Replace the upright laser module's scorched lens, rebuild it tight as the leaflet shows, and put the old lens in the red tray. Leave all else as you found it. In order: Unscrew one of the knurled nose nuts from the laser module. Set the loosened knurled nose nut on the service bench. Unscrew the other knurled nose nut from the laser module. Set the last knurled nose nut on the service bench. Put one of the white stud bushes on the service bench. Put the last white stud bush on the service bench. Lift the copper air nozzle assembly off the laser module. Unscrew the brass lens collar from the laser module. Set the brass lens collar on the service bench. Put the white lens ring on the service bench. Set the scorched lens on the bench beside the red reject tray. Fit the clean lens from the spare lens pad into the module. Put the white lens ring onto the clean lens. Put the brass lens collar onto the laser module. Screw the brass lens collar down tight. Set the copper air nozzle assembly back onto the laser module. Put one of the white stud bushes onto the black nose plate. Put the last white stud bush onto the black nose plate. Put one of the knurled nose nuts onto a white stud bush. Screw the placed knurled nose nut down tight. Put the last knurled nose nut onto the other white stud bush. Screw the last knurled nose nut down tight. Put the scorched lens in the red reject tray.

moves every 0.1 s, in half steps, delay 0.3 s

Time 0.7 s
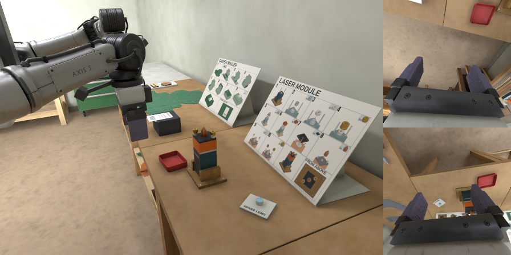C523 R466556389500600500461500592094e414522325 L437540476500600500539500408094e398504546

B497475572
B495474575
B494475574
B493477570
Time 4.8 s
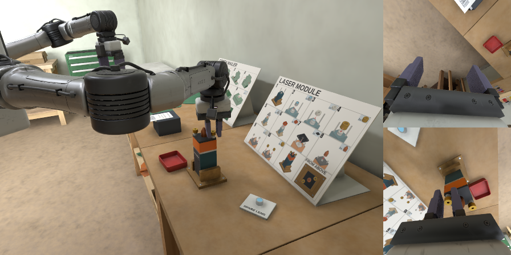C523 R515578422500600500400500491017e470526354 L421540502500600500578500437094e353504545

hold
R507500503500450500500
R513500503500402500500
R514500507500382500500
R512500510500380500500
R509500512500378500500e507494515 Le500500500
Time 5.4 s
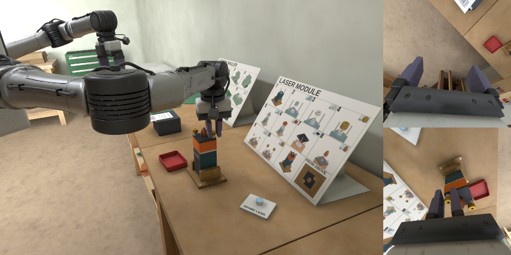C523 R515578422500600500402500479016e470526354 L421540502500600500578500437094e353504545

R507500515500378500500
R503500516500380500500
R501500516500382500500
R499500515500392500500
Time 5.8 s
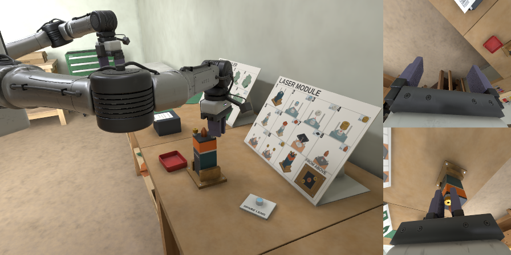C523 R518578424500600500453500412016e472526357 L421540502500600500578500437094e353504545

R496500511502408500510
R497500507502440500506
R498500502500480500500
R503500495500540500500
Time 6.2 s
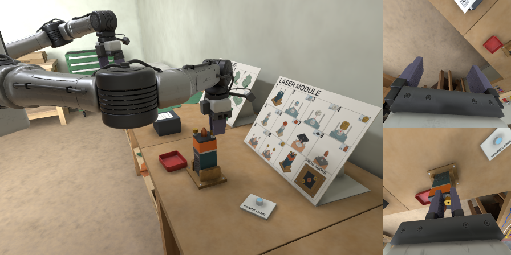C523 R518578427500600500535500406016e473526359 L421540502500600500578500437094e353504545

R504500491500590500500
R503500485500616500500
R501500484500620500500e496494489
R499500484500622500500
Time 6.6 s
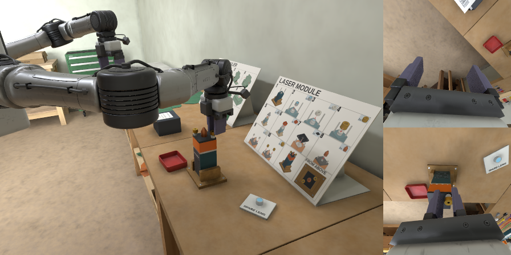C523 R517578428500600500555500417021e473526359 L421540502500600500578500437094e353504545

R495500487500622500500
R491502488500622500500
R488500490500618500500
R488500492500608500500
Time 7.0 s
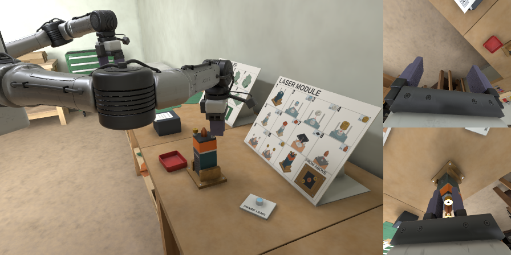C523 R518578425500600500466500406022e472525357 L421540502500600500578500437094e353503546

R490498494500592500490
R493500497500560500500
R496500501500520500500
R505500503500460500500
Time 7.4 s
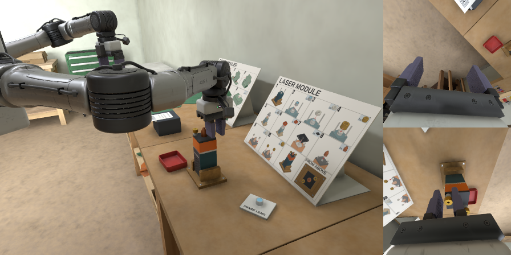C523 R516578423500600500407500464022e471526354 L421540502500600500578500437094e353503546

R511500506500408500500
R514500509500384500500
R513500512500380500493e507496515 Le500500498
R509500512500380500500
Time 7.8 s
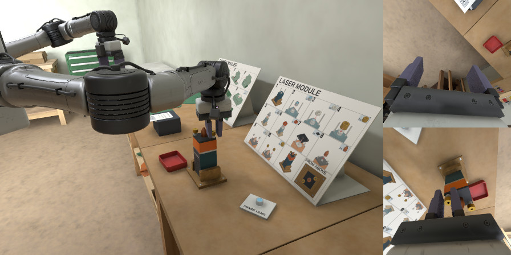C523 R515578422500600500403500478017e470526354 L421540501500600500578500437094e353503546

R507500515500378500500
R503500516500378500500
R499500516500382500500
R497500515500392500500
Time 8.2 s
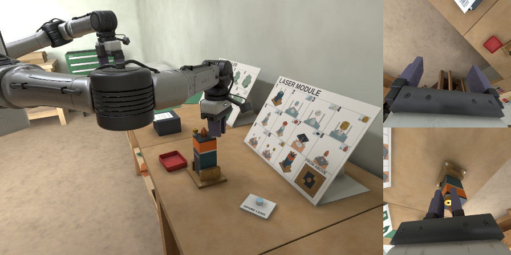C523 R518578424500600500453500412017e472526357 L421540501500600500578500437094e353503545

R496500511500408500510
R497500507502440500505
R498500502500480500500
R503500495500540500500
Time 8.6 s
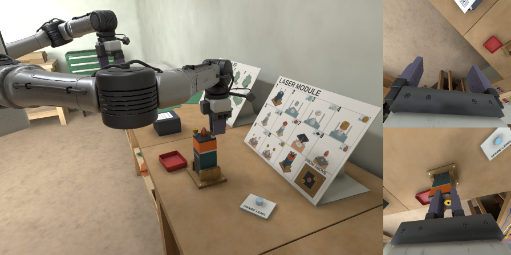C523 R518578427500600500535500406017e473526359 L421540501500600500578500437094e353503545

R506500489500592500500e498494492
R503500485500616500500e498494490
R501500485500620500500e496498489
R497500486500622500500e493502487
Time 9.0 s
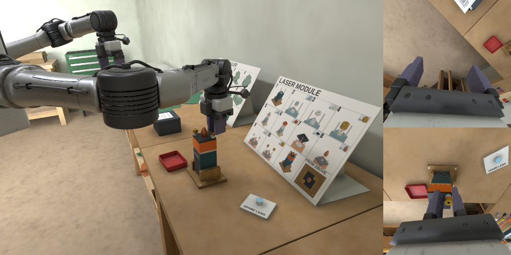C523 R518578428500600500549500413022e473526359 L421540502500600500578500437094e353503545

R495498485500622500500e492500483
R491498488500620500500e493498485
R490500490500618500500e493498487
R488500492500608500500
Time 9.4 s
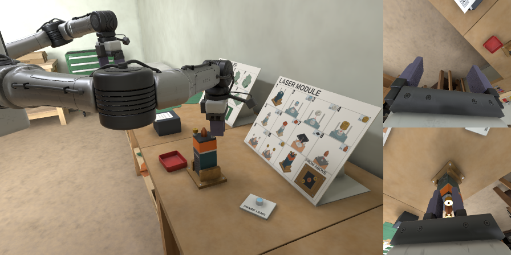C523 R518578425500600500465500406022e472526357 L421540502500600500578500437094e353503545

R489502494500594500490
R493500497500560500500
R498500500500520500500
R505500503500460500500
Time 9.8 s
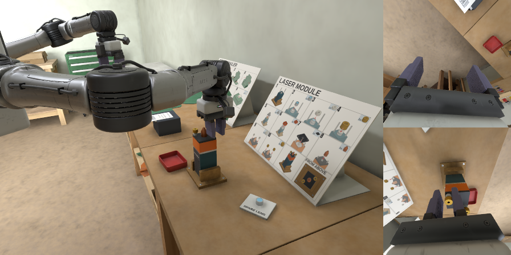C523 R516578422500600500407500463022e471526354 L421540502500600500578500437094e353503545

R511500506500410500500
R514500507500384500500
R512500510500380500494
R511500512500380500500
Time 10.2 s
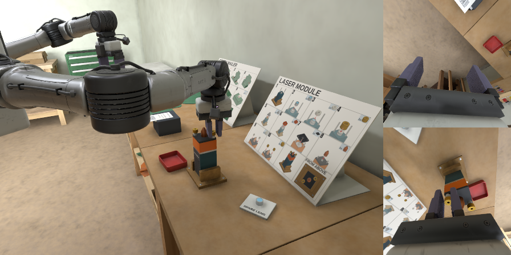C523 R515578422500600500403500477016e470526354 L421540501500600500578500437094e353503545

R507500515500380500500e507496513 Le500502500
R503500516502378500500e507494513
R501500516502380500500
R499500515500392500500
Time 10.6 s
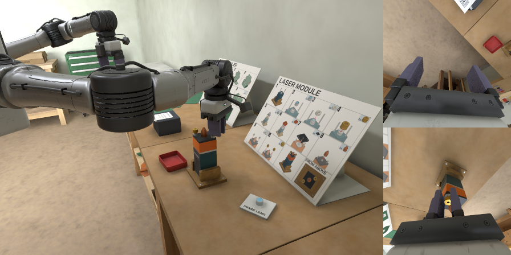C523 R518578424500600500453500412016e472526357 L421540502500600500578500437094e353503545

R496500511500408500510
R498500509502440500506
R499500504502472500500
R500500502500490500500
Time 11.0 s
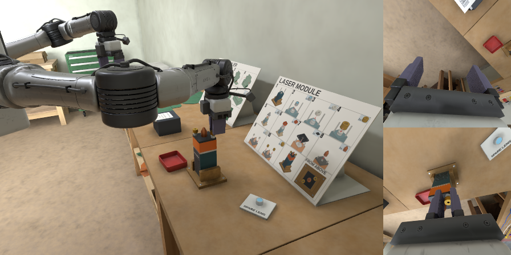C523 R518578427500600500535500406016e473526359 L421540502500600500578500437094e353503545

R500500502500498500500
R500500500
hold
hold
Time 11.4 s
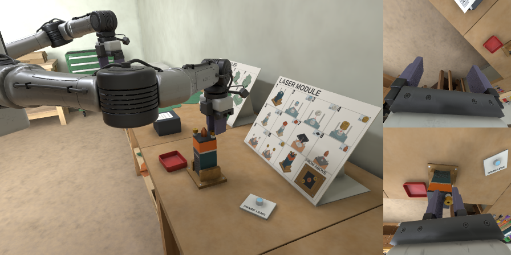C523 R517578428500600500560500420023e473526360 L421540501500600500578500437094e353503545

hold
R503500495500548500500
R506500489500598500500
R505500485500620500500
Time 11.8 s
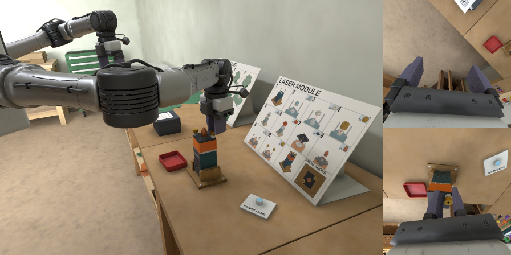C523 R517578428500600500560500420022e473526360 L421540501500600500578500437094e353503545

R501500484500620500500
R497500484500620500500
R493500485500622500500
R491500488500622500500
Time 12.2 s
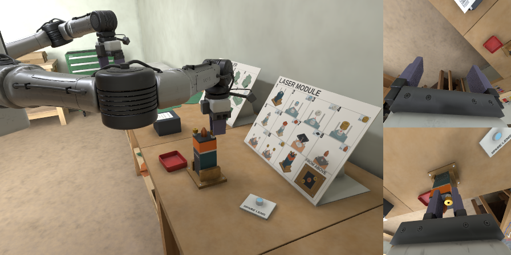C523 R518578426500600500509500400022e473526358 L421540501500600500578500437094e353503545

R490500490500618500500
R489500494500608500500e496492491 Le498500500
R489500496500594500490
R493498497500560500500
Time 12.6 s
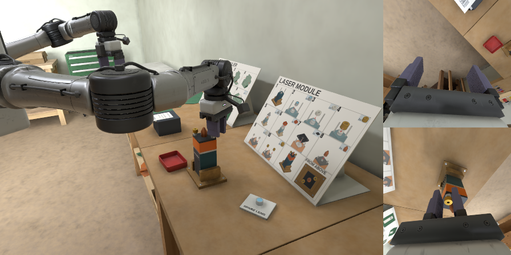C523 R517578423500600500429500430022e471526355 L421540501500600500578500437094e353503545

R498500498498520500500
R507500503500460500500
R511500506500410500500
R514500507500384500500
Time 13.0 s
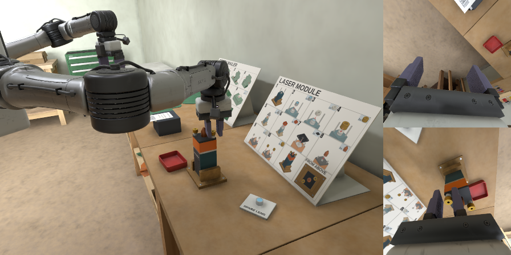C523 R515578422500600500401501487022e470525354 L421540502500600500578500437094e353503545

R513500512500378500500
R509500512500380500493
R507500515500380500500
R503500516500378500500
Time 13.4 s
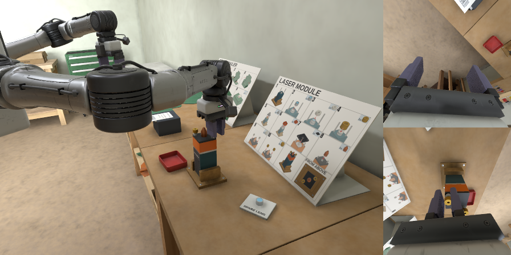C523 R517578423500600500420500440017e471526355 L421540501500600500578500437094e353503545

R501500516500382500500e506496511
R497500515500392500500e506494509
R496500511502408500510e505498505
R497500507502440500505e500502502
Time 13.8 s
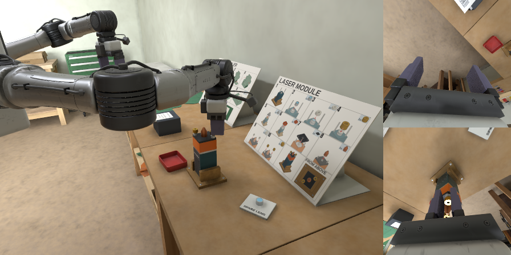C523 R518578426500600500496500400017e473526358 L421540501500600500578500437094e353503545

R498500502500480500500
R503500495500540500500
R506500490500590500500
R503500485500616500500
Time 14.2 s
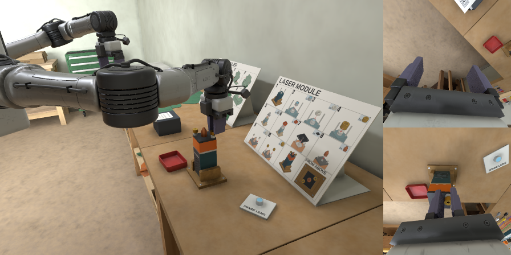C523 R517578428500600500557500418017e473526359 L421540502500600500578500437094e353503545

R501502484500620500500
R497500484500622500500
R495500487500622500500
R491500488500622500500
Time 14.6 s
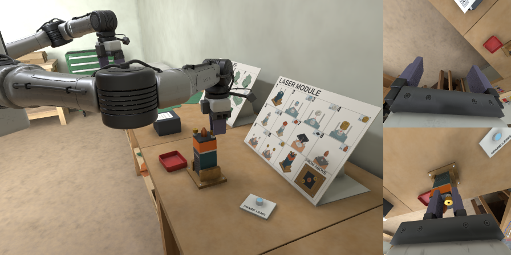C523 R518578426500600500509500400022e473526359 L421540502500600500578500437094e353503545

R490500490500618500500
R488500492500608500500
R489500496500592500490
R493500497500560500500
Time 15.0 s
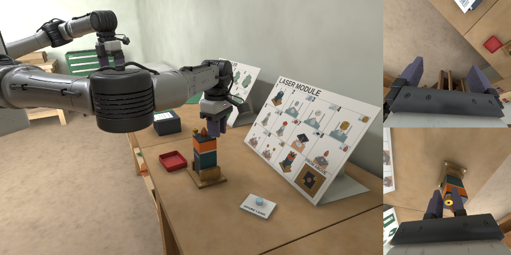C523 R517578423500600500429500430022e471526356 L421540502500600500578500437094e353503545

R498500500500520500500e500492500 Le500502500
R504500501500460500500
R511498506500410500500
R514498509500384500500
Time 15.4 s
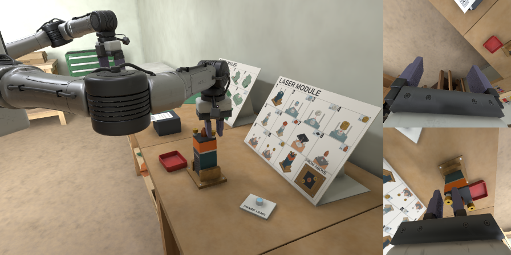C523 R515578422500600500401500487022e470526354 L421540502500600500578500437094e353503545

R513498512500380500493
R511498512500378500500
R507498515500378500500
R505498515502380500500
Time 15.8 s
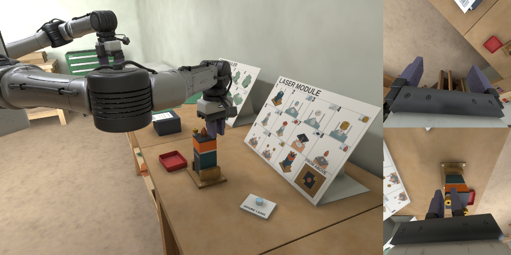C523 R516578423500600500420500440016e471526355 L421540501500600500578500437094e353504545

R501498516502382500500e506496509
R499498515502392500500e506496509
R499498513500408500510e506498507
R498498509500440500506e503498503
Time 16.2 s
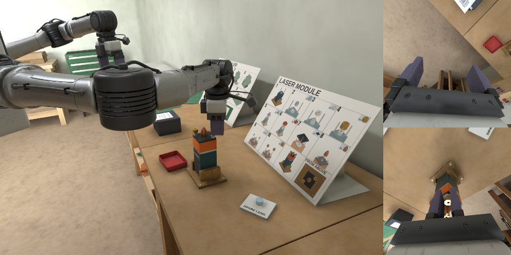C523 R518578426500600500495500400016e473526358 L421540501500600500578500437094e353503545

R501498504502480500500
R503498497502540500500
R506500489500590500500
R502502483500616500500
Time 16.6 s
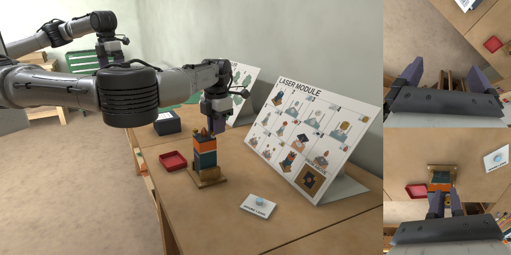C523 R517578428500600499557500418016e473526360 L421540501500600500578500437094e353504545

R501500484500622500500
R497500484500620500500
R495500487500620500500
R491500488500622500500
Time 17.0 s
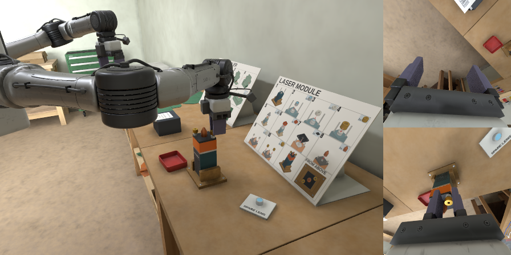C523 R518578426500600500509500400022e473526358 L421540502500600500578500437094e353503545

R488500490500620500500
R488500492500608500500
R490500494500592500490
R493500497500560502500
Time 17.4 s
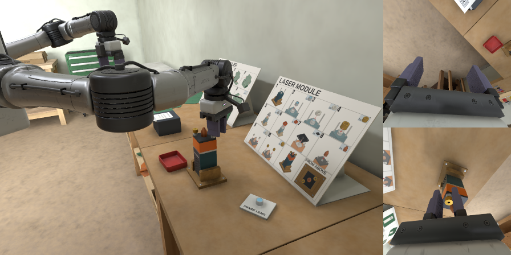C523 R517578423500600500429500430022e471526356 L421540502500600500578500437094e353503545

R496500501500528500500
R500500500500508500500
R500500500500502500500
hold
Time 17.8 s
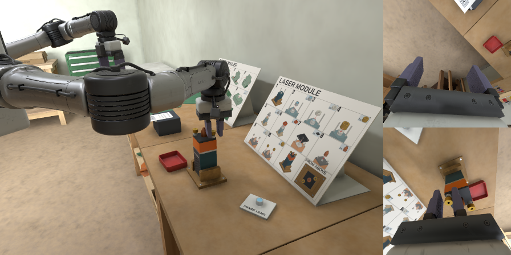C523 R515578422500600500401500487022e470526354 L421540501500600500578500437094e353503545

hold
R500500500500500500493
hold
R500500500500500500504
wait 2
R507500503500452500500
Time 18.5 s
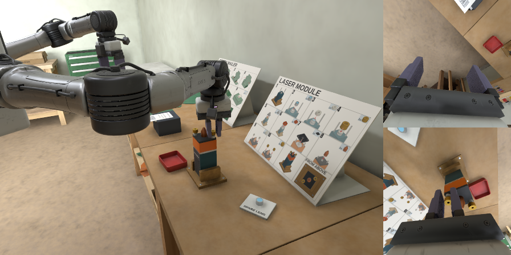C523 R515578422500600500400500491017e470526354 L421540502500600500578500437094e353503545

R513500505500402500500
R514500507500380500500
R512500510500380500500
R509500512500380500500
R507500515500380500500
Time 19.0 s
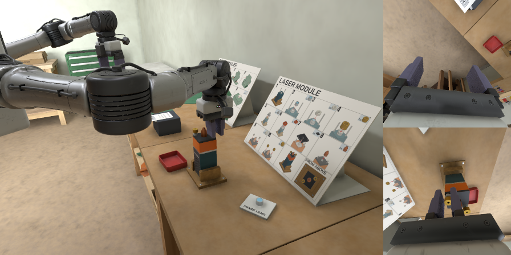C523 R516578423500600500414500449017e471526355 L421540501500600500578500437094e353503545

R503500516500378500500
R501500516500380500500
R497500515502392500500e506496507
R496500511502408500510e505492505
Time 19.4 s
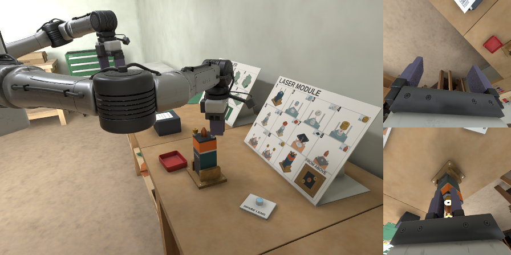C523 R518578425500600500484500401017e472527357 L421540501500600500578500437094e353503545

R497500507500440500505
R498500502500480500500
R503500495500540500500
R506500489500590500500
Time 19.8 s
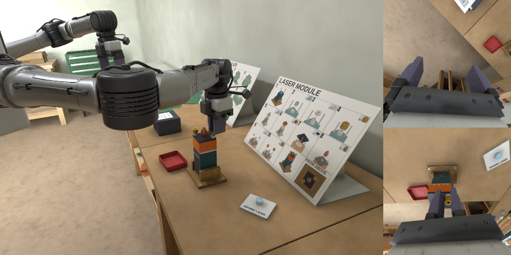C523 R517578428500600500554500416017e473527359 L421540501500600500578500437094e353503545

R503500485500616500500
R501500485500622500500
R497500486500622500500
R495500485500620500500
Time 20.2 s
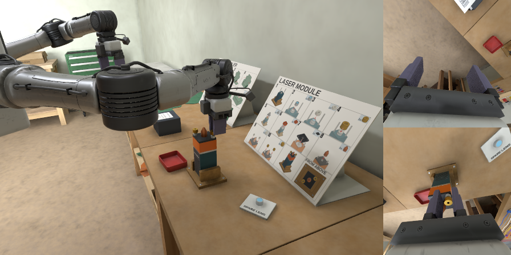C523 R518578427500600500520500402022e473527359 L421540502500600500578500437094e353503545

R491500488500620500500
R490500490500618500500
R488500492500610500500
R489500494500594500490
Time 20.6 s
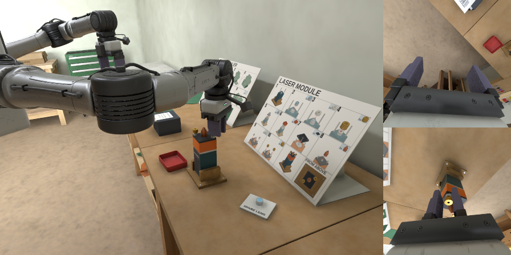C523 R517578424500600500446500416022e472527356 L421540502500600500578500437094e353503545

R493500497500560500500
R498500500500520500500
R505500503500460500500
R511500506500408500500
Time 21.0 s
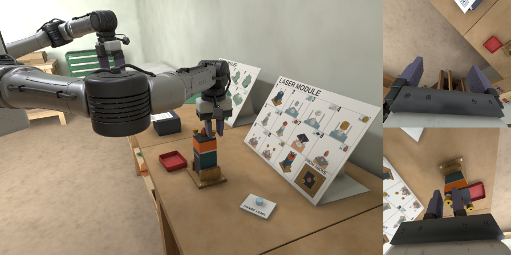C523 R515578422500600500401500485022e470527354 L421540501500600500578500437094e353503545

R514500509500384500500e509496512
R513500512500380500493e509496514
R509500514500378500500e508496510
R507500515500378500500
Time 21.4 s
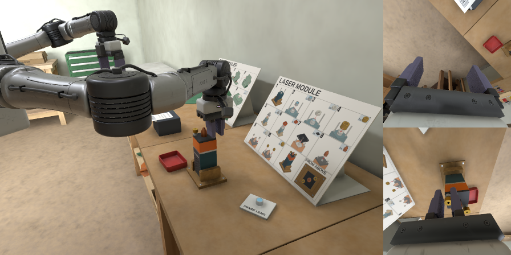C523 R516578423500600500414500449017e471527354 L421540501500600500578500437094e353503545

R503500516502380500500
R499500516502382500500
R497500515500392500500
R496500511500408500510
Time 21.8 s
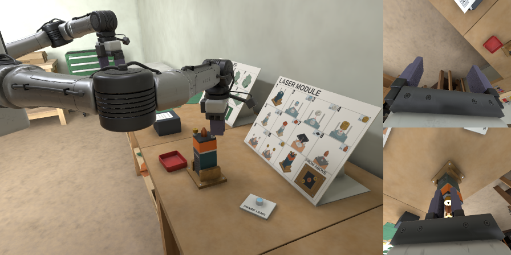C523 R518578425500600500485500401017e472527358 L421540501500600500578500437094e353503545

R497500507500440500505
R498500502502480500500
R503500495502540500500
R504500489500592500500
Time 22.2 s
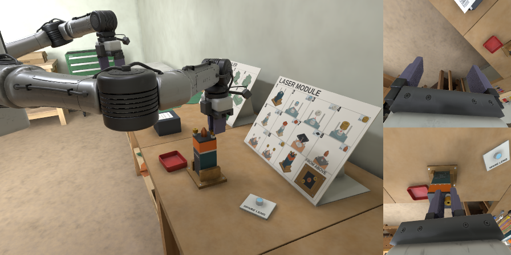C523 R517578428500600500554500416017e473527359 L421540502500600500578500437094e353503545

R503500485500616500500
R501500485500620500500
R499500484500622500500
R495500485500622500500
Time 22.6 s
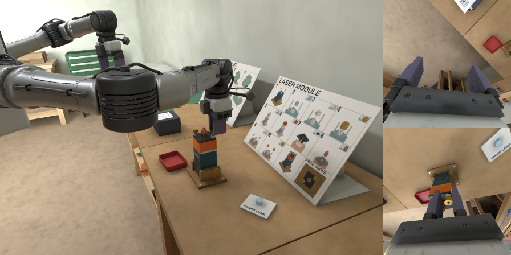C523 R518578427500600500530500405022e473527359 L421540502500600500578500437094e353503545

R491500488500620500500e495492485
R488500490500618500500
R489500494500608500500
R491500496500594500490
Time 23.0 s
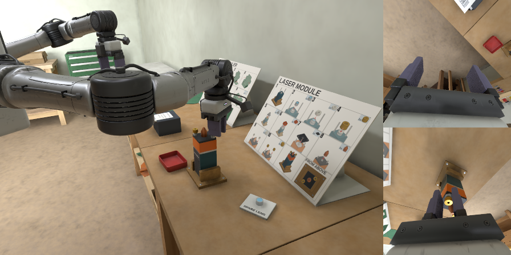C523 R517578423500600500437500422022e471527356 L421540501500600500578500437094e353503545

R493500497500560500500
R498500498500520500500
R505500503500460502500
R511500506500410502500
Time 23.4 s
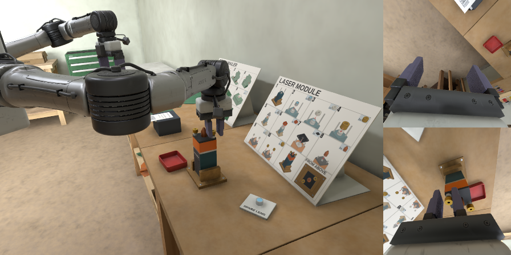C523 R515577422501600500401501484022e470526354 L421540502500600500578500437094e353503545

R514500509500384500500
R513500512500380498500
R509500512502378500494
R507500515502378500500e507496513 Le498500500
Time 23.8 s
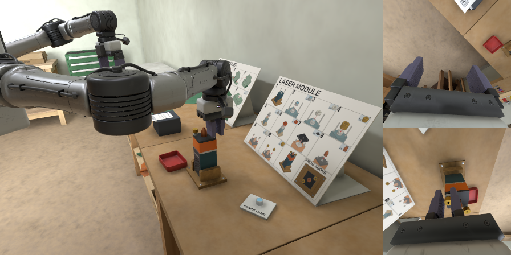C523 R516578423499600500414500449016e471527355 L421540501500600500578500437094e353503545

R503500516500380500500e507494513
R499500516500382500500
R497500515500390500500
R496500511502408500510
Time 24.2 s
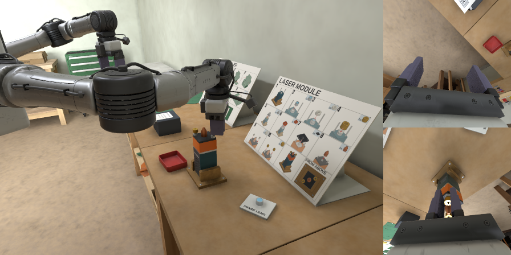C523 R518578425500600500484500401016e472527357 L421540501500600500578500437094e353503545

R497500507502440500506
R499500504500472500500
hold
R500500500500498500500
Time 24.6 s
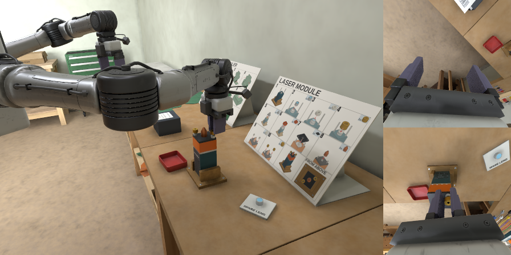C523 R517577428500600500554500416016e473527359 L421540502500600500578500437094e353503545

hold
hold
hold
hold
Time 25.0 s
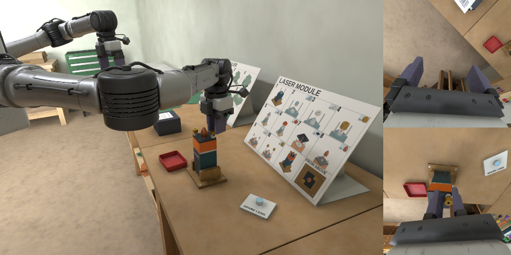C523 R517577428500600500560500420022e473527360 L421540502500600500578500437094e353503545

R503500495500550500500
R506500489500598500500
R505500485500620500500
R501500484500620500500
R497500484500620500500
